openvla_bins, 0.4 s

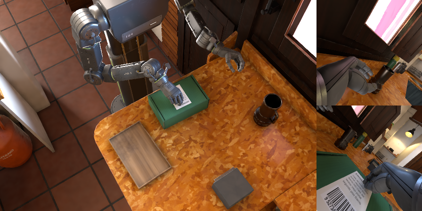R 94 -15 1369, 32 68 66, 62 38 -69, 0, tips 13 39 104, 21 44 106, 5 43 106, -8 35 51, -18 34 45. L 349 -161 1350, 20 95 -23, -98 20 -4, 20, tips 12 -23 105, 18 -56 105, 3 -55 105, -10 -56 102, -23 -58 91. Base. Camera 1307, -5 -46 -89

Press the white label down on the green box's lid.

114 108 144 128 128 128 0 127 123 129 128 130 128 128 129 129 128 129 126 128 129 127 128 129 128 128 128 128 64 128 128 128 128 128 128 128 128 128 128 128 128 128 128 128 128 128 128
